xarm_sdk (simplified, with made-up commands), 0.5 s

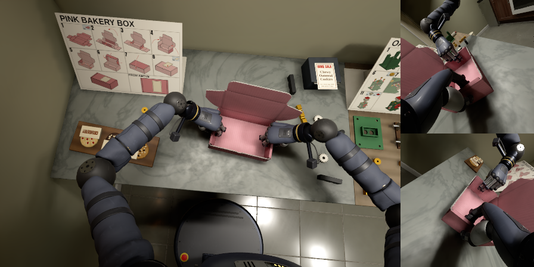R 476 -99 44, 1 0 -100, 7 100 0, 12, tips 16 33 124, 24 60 126, 6 60 125, -10 40 64, -22 39 58. L 501 120 47, -1 -17 -99, 12 98 -17, 8, tips 16 -38 123, 24 -61 125, 7 -62 125, -10 -42 60, -22 -40 55. Base. Camera 245 155 947, 26 1 -97, 10 -100 1
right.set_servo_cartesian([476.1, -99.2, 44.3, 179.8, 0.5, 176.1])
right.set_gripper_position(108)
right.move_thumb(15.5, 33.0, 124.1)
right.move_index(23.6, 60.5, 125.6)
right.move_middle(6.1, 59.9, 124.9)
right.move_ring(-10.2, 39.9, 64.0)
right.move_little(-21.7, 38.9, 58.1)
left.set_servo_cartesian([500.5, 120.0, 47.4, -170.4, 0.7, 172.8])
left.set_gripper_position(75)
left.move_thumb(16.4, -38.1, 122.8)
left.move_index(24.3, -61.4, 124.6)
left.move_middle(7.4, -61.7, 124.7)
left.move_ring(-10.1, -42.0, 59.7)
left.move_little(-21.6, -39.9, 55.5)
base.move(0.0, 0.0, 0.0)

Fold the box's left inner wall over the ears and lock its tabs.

right.set_servo_cartesian([476.2, -100.0, 41.1, 179.9, 0.1, 176.1])
right.set_gripper_position(104)
right.move_thumb(15.7, 32.9, 124.1)
right.move_index(23.6, 60.3, 125.6)
right.move_middle(6.1, 60.0, 124.9)
right.move_ring(-10.3, 39.7, 65.1)
right.move_little(-21.1, 39.4, 58.0)
left.set_servo_cartesian([499.5, 121.0, 38.9, -171.8, 0.2, 172.8])
left.set_gripper_position(0)
left.move_thumb(21.3, -75.8, 100.0)
left.move_index(20.5, -41.5, 116.1)
left.move_middle(5.4, -41.7, 114.7)
left.move_ring(-10.1, -43.0, 55.9)
left.move_little(-21.3, -41.1, 51.2)
base.move(-0.1, 0.0, 0.0)
